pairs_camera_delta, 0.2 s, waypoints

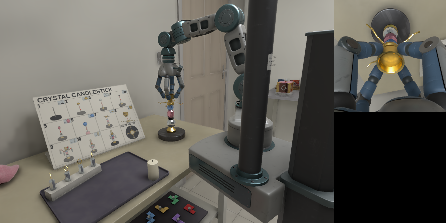R 14 -83 1000, 4 96 28, -97 -3 24, 40, tips 0 -29 157, 30 0 157, 0 30 157, -29 0 157. Base. Camera 421, -4 -96 -28

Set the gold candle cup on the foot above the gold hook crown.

position x=+0 y=+2 z=+1 rotation rx=+1.2 ry=+25.9 rz=+7.5 grip=-15 thumb thumb_x=+0 thumb_y=+9 thumb_z=-3 index index_x=-15 index_y=+0 index_z=-6 middle middle_x=+0 middle_y=-15 middle_z=-5 ring ring_x=+16 ring_y=+0 ring_z=-6 | base forward=+0 left=+0 turn_left=+0.0
